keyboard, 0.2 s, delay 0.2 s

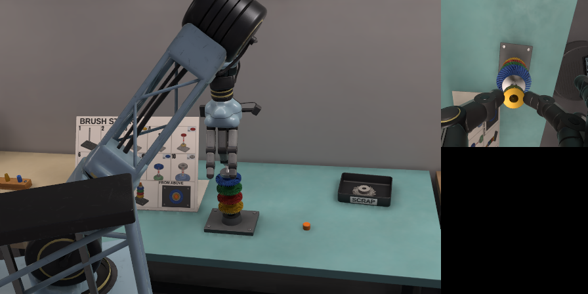R -41 734 1342, 0 100 0, -17 0 -99, 26, tips 0 -27 175, 30 94 176, 0 22 178, -30 103 174. Camera 975, -4 47 88, 100 8 0

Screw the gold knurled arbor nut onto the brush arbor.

> a1 r4 x15
